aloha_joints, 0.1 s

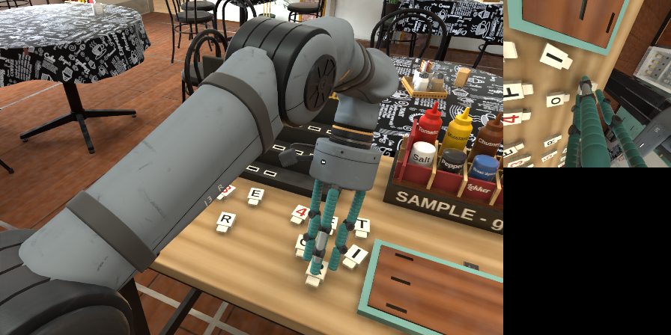R joints 25 -11 64 54 -39 106 -16, 556 -188 42, -43 0 -90, -45 -86 22, 35. Torso joints 712. Base. Camera 153 -252 511, 74 35 -58, 43 -90 1
[0.436, -0.187, 1.110, 0.942, -0.687, 1.843, -0.276, 0.28, 0.712, 0.000, 0.000, 0.000]

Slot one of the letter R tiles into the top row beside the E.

[0.507, -0.286, 0.874, 1.219, -0.487, 1.526, -0.117, 0.21, 0.712, 0.000, 0.000, 0.000]
